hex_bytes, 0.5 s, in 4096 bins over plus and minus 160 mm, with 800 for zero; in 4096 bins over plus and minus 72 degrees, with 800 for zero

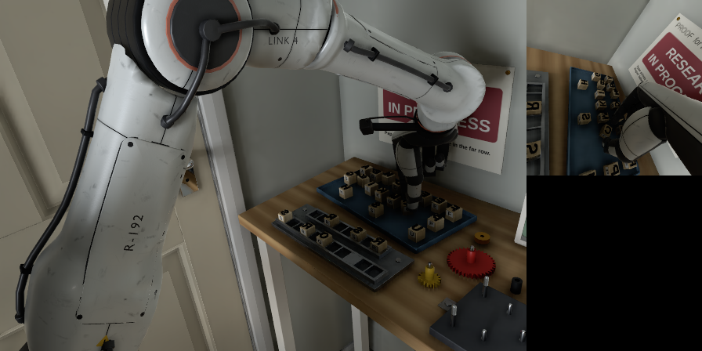R 231 447 712, 0 100 -1, 12 1 99, 17, tips 21 39 176, 21 95 178, 9 61 105, -14 57 94, -30 55 84. Camera 494, -7 45 89, 99 15 0

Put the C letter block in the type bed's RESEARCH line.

7FF8048B28017F5800F368098377F48027C77F68028087EA8028037E87FD8007F2
